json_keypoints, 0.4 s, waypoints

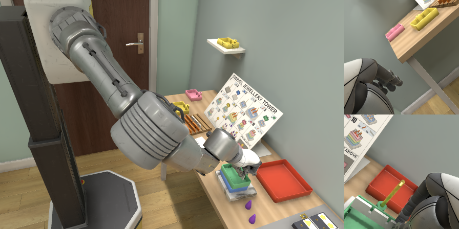R 561 -484 917, 13 0 -99, 99 -7 13, 0, tips 18 45 133, 18 58 135, 7 48 68, -11 47 60. L 245 310 833, 13 5 -99, -99 5 -13, 104, tips 9 10 133, 25 -112 135, 7 -113 135, -11 -113 131. Base. Camera 101 -895 1550, 31 75 -58, 94 -33 6
{"right": {"points": [544.4, -483.5, 1035.6, 550.7, -483.3, 915.3, 570.4, -484.8, 918.0], "thumb": [17.7, 45.1, 133.2], "index": [18.0, 57.9, 135.5], "middle": [7.1, 48.3, 68.0], "ring": [-10.7, 47.1, 60.2]}, "left": {"points": [229.8, 303.5, 951.9, 184.2, 312.7, 825.2, 306.7, 306.5, 841.0], "thumb": [8.8, 9.9, 133.1], "index": [24.9, -112.5, 134.8], "middle": [6.5, -112.6, 135.3], "ring": [-11.4, -113.2, 131.3]}, "base": [0.0, 0.0, 0.000]}

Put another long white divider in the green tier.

{"right": {"points": [544.3, -482.4, 1033.5, 551.0, -482.9, 913.3, 570.8, -484.3, 916.1], "thumb": [22.7, 83.1, 111.2], "index": [26.8, 16.0, 108.3], "middle": [7.0, 48.1, 67.8], "ring": [-10.7, 47.2, 60.2]}, "left": {"points": [229.8, 303.6, 951.9, 184.2, 312.8, 825.2, 306.7, 306.6, 841.0]}, "base": [-0.3, 0.1, 0.000]}
